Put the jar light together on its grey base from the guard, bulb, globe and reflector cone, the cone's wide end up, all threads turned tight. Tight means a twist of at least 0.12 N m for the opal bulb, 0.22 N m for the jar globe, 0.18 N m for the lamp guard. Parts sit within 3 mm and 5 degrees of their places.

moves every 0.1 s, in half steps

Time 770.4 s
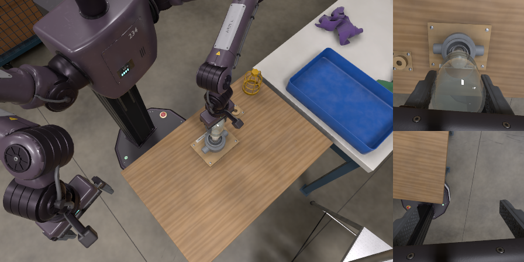C567 R435659267500600500441500419110e373591313 L510725351500600500422500437058e531631417

hold
L499510504
L499522504
L500536502
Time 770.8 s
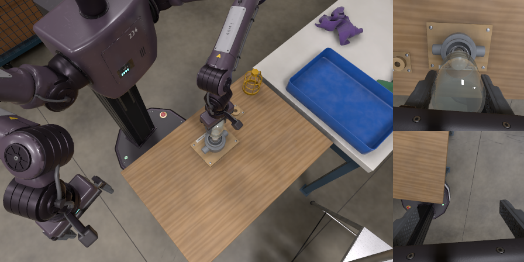C567 R435659267500600500441500419110e373591313 L510729351500600500422500437058e531632417

L501546504e501520487
L499546504
L498540502
L498532502
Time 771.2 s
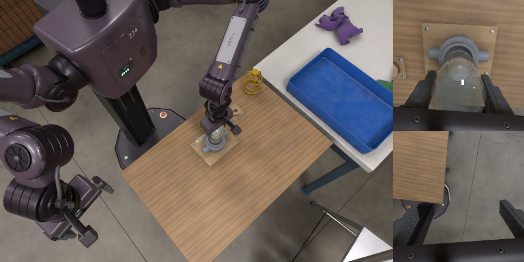C567 R435659267500600500441500419110e373591313 L510739351500600500422500437058e532637414

L501524504
L501516504
L498508502
L498504502
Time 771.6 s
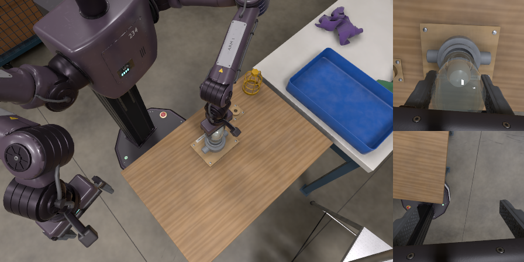C567 R435659267500600500441500419110e373591313 L510742351500600500422500437058e532640413

hold
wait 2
L500500502
L500504502
L498508502
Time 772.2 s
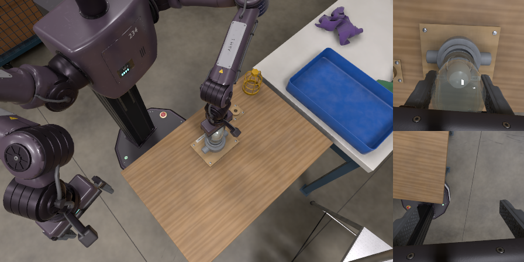C567 R435659267500600500441500419110e373591313 L510743351500600500422500437058e532640413

L498508502
L500508502
L501510504
L499510504
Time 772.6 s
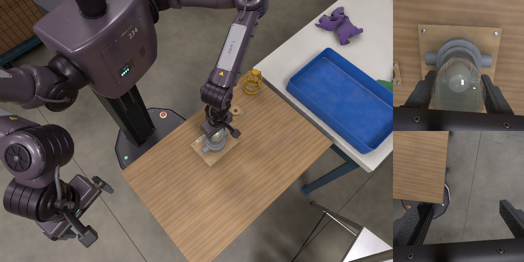C567 R435659267500600500441500419110e373591313 L510745351500600500422500437058e532642413

L498508502
L498506502
L498504502
L500504502
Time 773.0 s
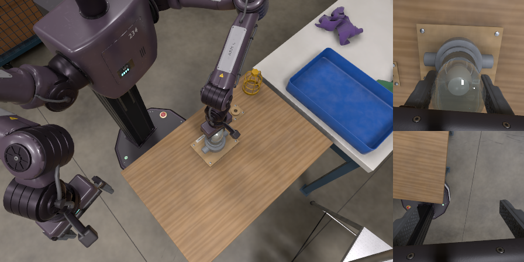C567 R435659267500600500441500419110e373591313 L510747351500600500422500437058e532643412

L501504504
L500504502
L500504502
L500498502
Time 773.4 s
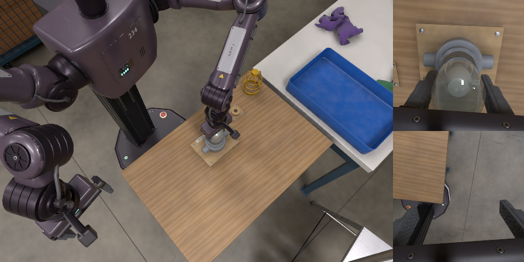C567 R435659267500600500441500419110e373591313 L510748351500600500422500437058e532643412

hold
hold
hold
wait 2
L500498502500546500500
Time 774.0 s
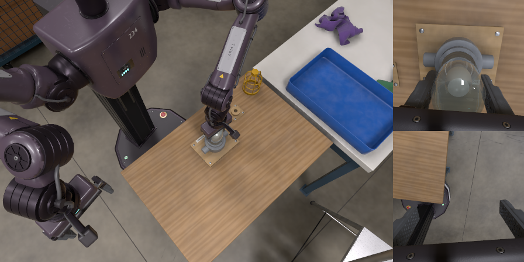C567 R435659267500600500441500419110e373591313 L510748351500600500422500437058e532643412

L500500502500592500500
L500500502500606500500e489472486
L500500502500606500500
L500500502500606500500e487470486
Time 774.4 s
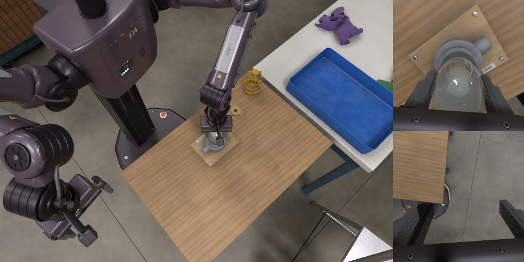C567 R435659267500600500441500419110e374591313 L510748351500600500400500497058e530638410

L500500502500608500500
L500500502500608500500e485470485
L500500502500608500500
L500500502500608500500e492488491
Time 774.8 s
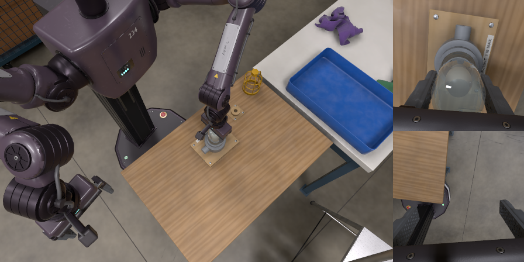C567 R435659267500600500441500419110e374591313 L510748351500600500430500571058e527632407

L500500502500606500500
L500500502500606500500e500500498
L500500502500608500500e505508503
L502500502500606500500
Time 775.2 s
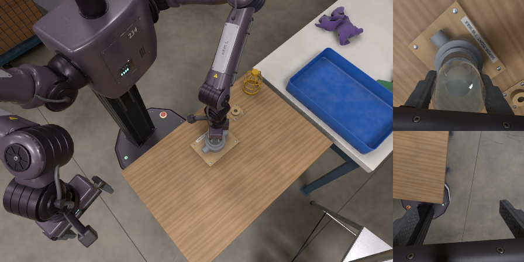C567 R435659267500600500441500419110e374591313 L509748351500600500515500599058e527631407

L502500502500606500500e500502498
L502500502500608500500e502506500
L502500502500606500500e499504496
L502500502500606498500e499504496
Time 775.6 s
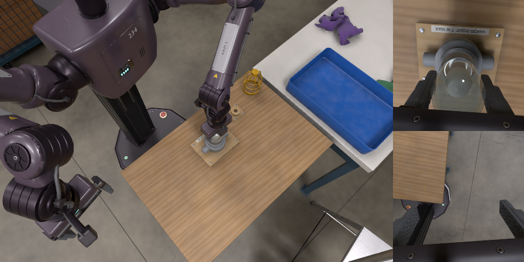C567 R435659267500600500441500419110e374591313 L510748351500600500576500564058e527631406

L500500502500608498500e499502496
L500500502500608498500e499504496
L500500502500606498500e500502498
L500500502500606498500e499504496
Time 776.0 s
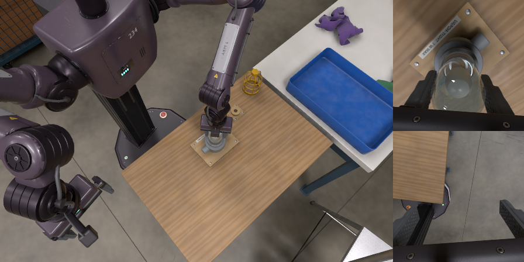C567 R435659267500600500441500419110e374591313 L510748351500600500598500478058e527631407

L500500502500608498500e499504496
L500500502500608498500e497500495
L500500502500606498500e499504496
L500500502500606498500e499502496
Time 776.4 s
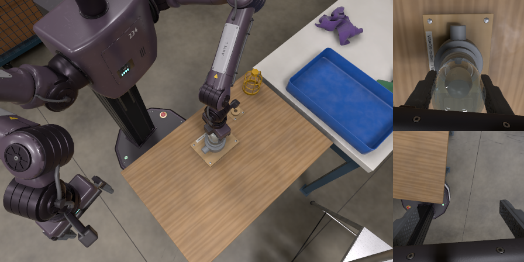C567 R435659267500600500441500419110e373591313 L510748351500600500550500414058e527631407

L500500502500608498500e499502496
L500500502500608498500
L500500502500600498500
L500500502500562498500
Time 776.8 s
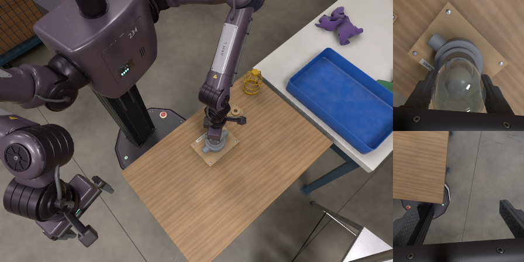C567 R435659267500600500441500419110e373591313 L510748351500600500473500404058e525629405

hold
hold
hold
L500500502500500500510
hold
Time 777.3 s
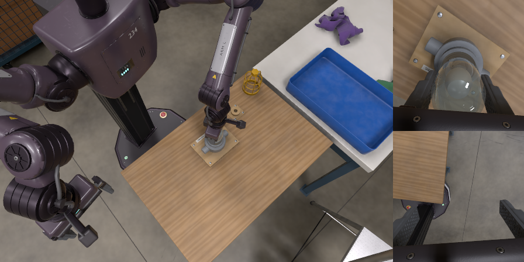C567 R435659267500600500441500419110e373591313 L510749351500600500464500407058e525628405

hold
hold
hold
hold
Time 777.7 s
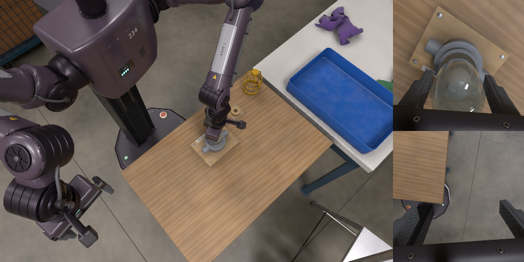C567 R436659267500600500441500419110e373591313 L510749351500600500464500407068e525628404

L499498504500488500500
L499498504498466500500
L500500502498440500500
L500500502500416500500
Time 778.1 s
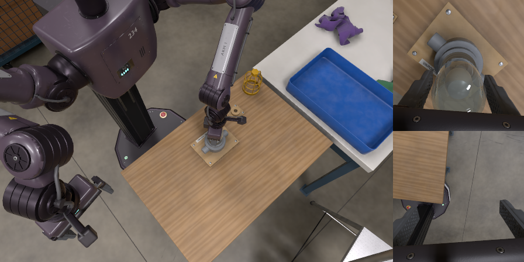C567 R435659267500600500441500419110e373591313 L510749351500600500489500401068e527630406

L500500502500402500500
L500500502500398500500
L498498502500398500500
L499498504500398500500
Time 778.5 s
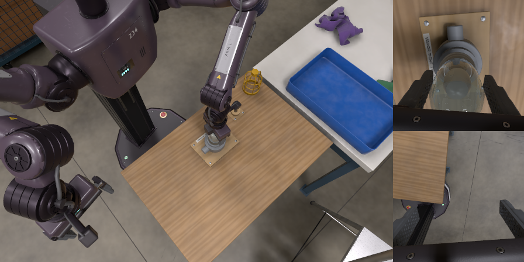C567 R435659267500600500441500419110e373591313 L510749351500600500561500421068e530637409

L499500504500398500500e508524507
L498500502500400500500
L498498502500400498500
L500498502500398498500
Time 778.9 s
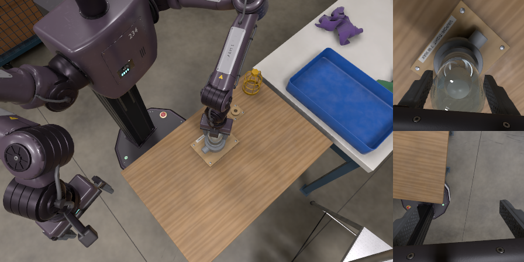C567 R435659267500600500441500419110e373591313 L510749351500600500599500487068e532643411

L500500502500398500500
L498500502498398500500
L500498502498398500500
L499498504500400500500e503518504
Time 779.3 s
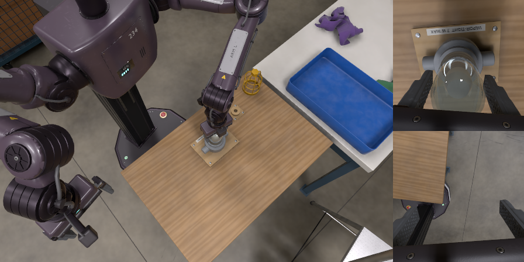C567 R435659267500600500441500419110e373591313 L510749351500600500585500553068e534649414

L499500504500398500500
L498500502500398500500
L500500502500398500500e500508500
L500498502500398500500e500500498
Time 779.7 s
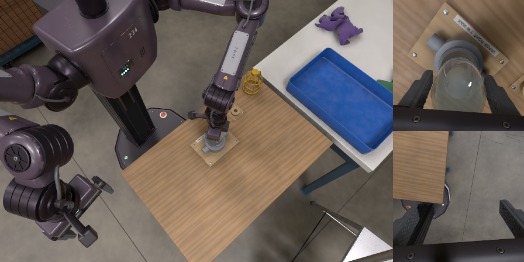C567 R435659267500600500441500419110e373591312 L510749351500600500513500599068e534653415

L498498502500398500500e497498496
L498498502500398500500e499496496
L498498502500422500500
L498500502500464500500
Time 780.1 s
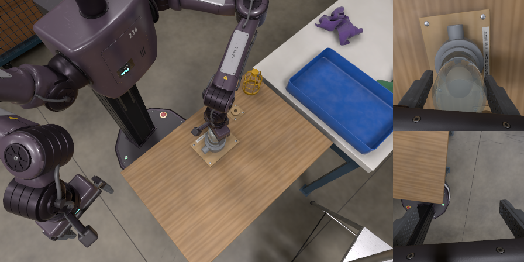C567 R435659267500600500441500419110e373591313 L510749351500600500450500586068e534652415

hold
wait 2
L501498504500500500485
hold
hold
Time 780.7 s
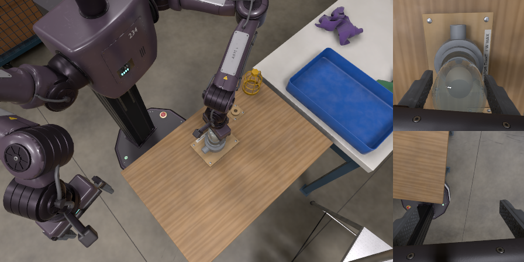C567 R435659267500600500441500419110e373591313 L510749351500600500442500582068e534653415

hold
hold
hold
hold
L500500500498500500494
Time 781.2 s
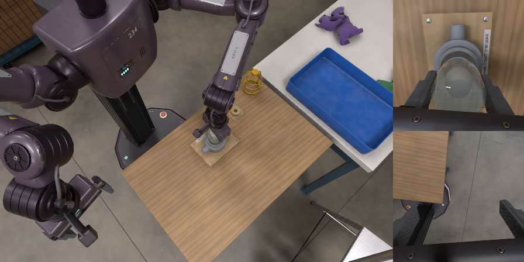C567 R435659267500600500441500419110e373591313 L510749351500600501442500582058e534653415

L500500500498512500500
L500500500498536500500
L500500502498562500500
L500500502498588500500e497476495
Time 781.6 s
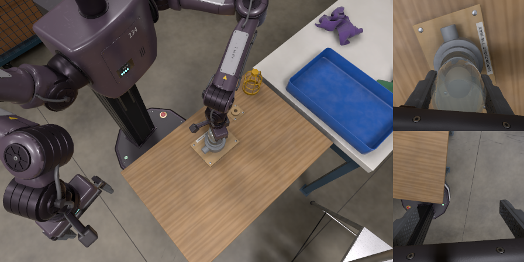C567 R435659267500600500441500419110e373591312 L510749351500600500465500594058e534651414

L500500502498604500500
L498500502498608500500
L498500502500608500500
L498500502500608500500e491470486
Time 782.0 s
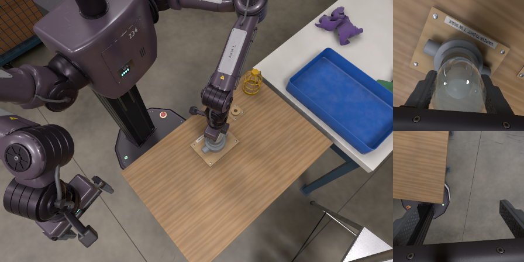C567 R435659267500600500441500419110e374591313 L510749351500600500553500585058e533646412

L498500502500608500500
L498500502500608500500
L501500504500608500500
L501500504500608500500e487468484
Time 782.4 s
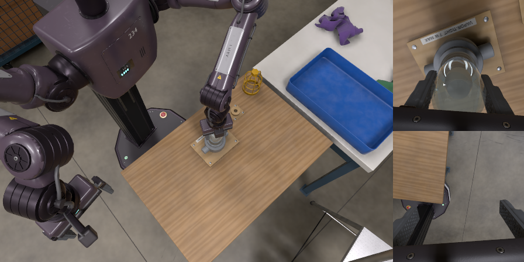C567 R435659267500600500441500419110e373591313 L510749351500600500596500528058e531639410

L501500504500608500500
L501500504500608500500
L501500504500608500500
L501500504500608500500e490488490
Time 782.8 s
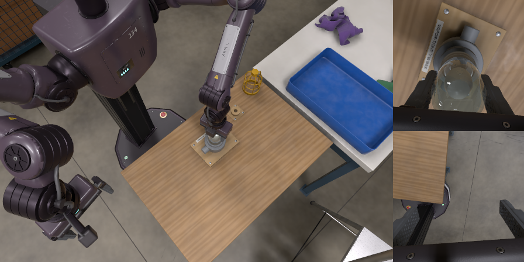C567 R435659267500600500441500419110e373591313 L509749351500600500585500448058e528632407

L503500504500608500500e497498496
L503500504500608500500e497500495
L503500504500594500500
L503500504500572500500
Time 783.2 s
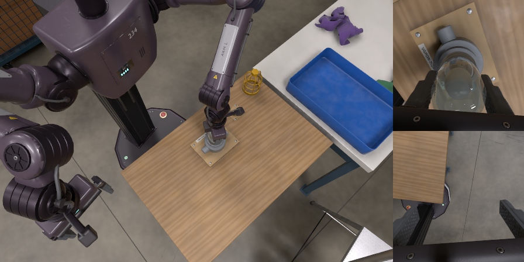C567 R435659267500600500441500419110e374591313 L509749351500600500518500402058e526631406

L503500504500556500500
L502500502500552498500
L500500502500542498504
L498498502500522500500
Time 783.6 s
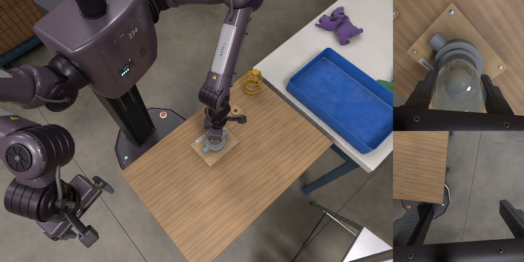C567 R436659267500600500441500419110e374591313 L510749351500600500487500401058e524628404

L498498502500508500500
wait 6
L496498503
hold
hold
L496498503500504500540
L496498503500504500540
L496498503500504500540
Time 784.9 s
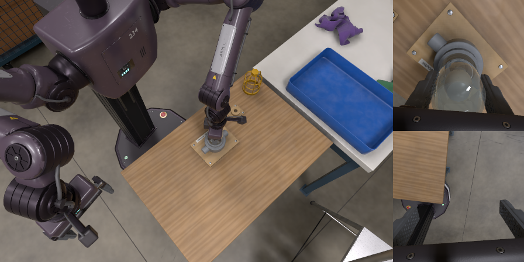C567 R436659267500600500441500419110e373591313 L510749351500600500486500401058e524628404

L496498503500504500540
L496498503500502500540
L498498502500502500540
L500498502500502500529
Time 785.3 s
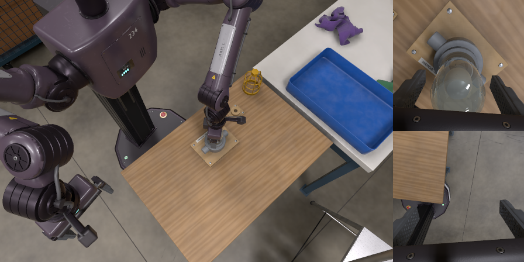C567 R435659267500600500441500419110e373591313 L509749351500600500485500401095e524628404

hold
hold
hold
L499492504
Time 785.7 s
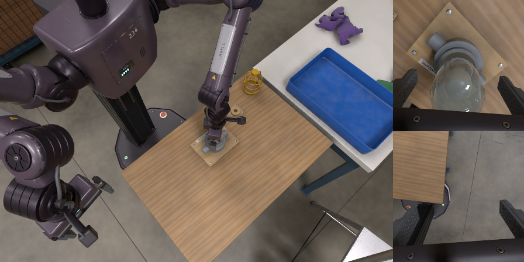C567 R435659267500600500441500419110e373591313 L510749351500600500484500401109e524628404

L499482504
L498466502500488500500
L498448502500466500500
L501430504498442500500
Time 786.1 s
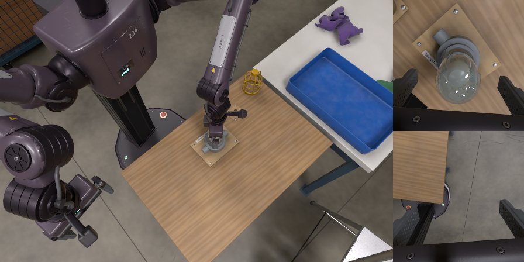C567 R435659267500600500441500419110e373591313 L509740351500600500502500400109e524624407

L502416508500418500500
L510410520500402500500
L522414538500398500500
L535430558500398500500
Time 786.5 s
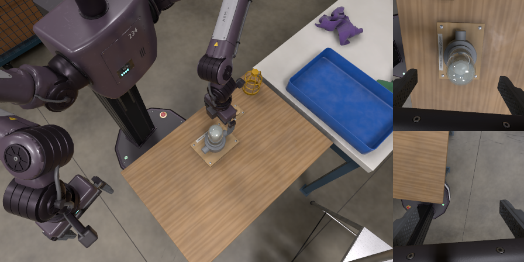C567 R435659267500600500441500419110e373591313 L513721356501600500569499428109e527618420

L544452574500398500500
L551474585500398502500e516508595
L553490589500398502500e511514594
L553502589500398500500
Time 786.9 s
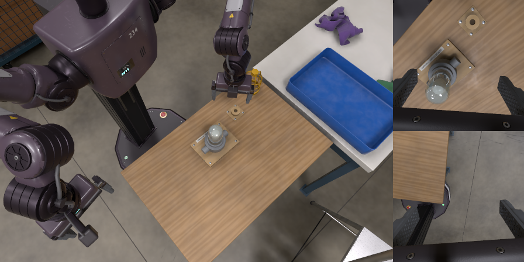C567 R436659267500600500441500419110e373591313 L524716375500600499600500498109e530620442

L553510589502398500500
L551516587502400500500
L551520587500398500500e491536584
L551526587500398500500
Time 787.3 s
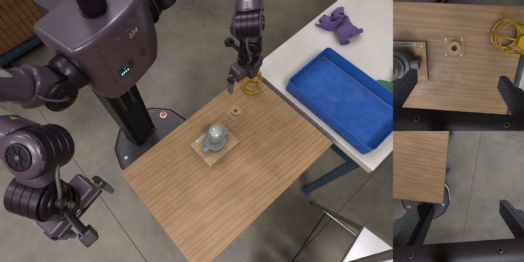C567 R436659267500600500441500419110e373591313 L536720394499600499572501570109e529628463

L550530583502400500500
L548534582502400500500
L547536578502400498500e481540555
L541536571502398498500e481532545
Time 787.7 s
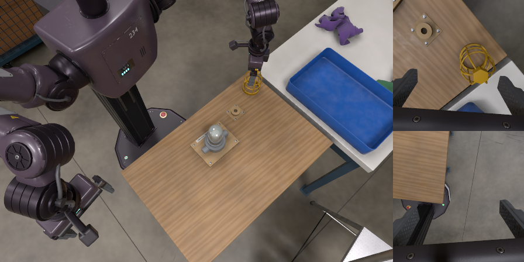C567 R436659268500600500441500419110e374591313 L545727410500600500512500599109e525638478

L535532558500398500500e485528534
L526530548500402500500e488524523
L520530535502410500500e495520513
L512524520502426498500e499510504
